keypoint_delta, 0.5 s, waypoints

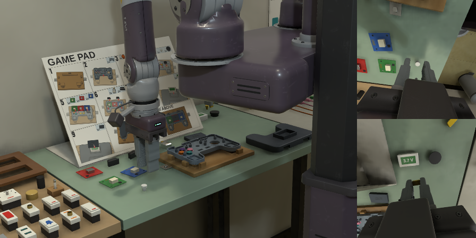R 84 475 1588, -1 100 1, 71 0 71, 17. L -88 486 1139, 0 100 0, 63 0 -78, 28. Base. Camera 546, -1 32 95, 100 4 0

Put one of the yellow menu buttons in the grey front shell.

R516500355492500516484500504 L491510484498500500498500500 B500500501
